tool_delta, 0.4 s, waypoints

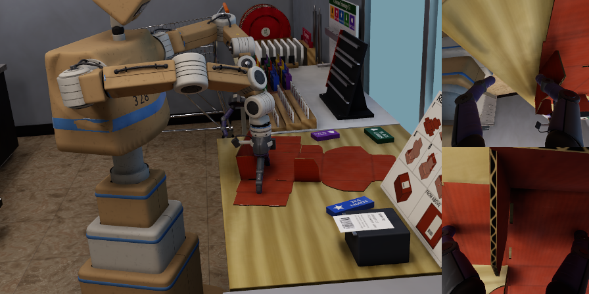R 80 674 1542, 1 100 0, 19 0 98, 126, tips 0 -102 126, 0 104 127. L 16 615 1830, -17 86 -47, 94 0 -34, 73, tips 0 45 147, 0 -45 147. Base. Camera 669, -2 34 94, 100 7 0

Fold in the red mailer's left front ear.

R502500508505501501500t500500500i500496504 L453537523500500500502t500501499i500500500 B500500500
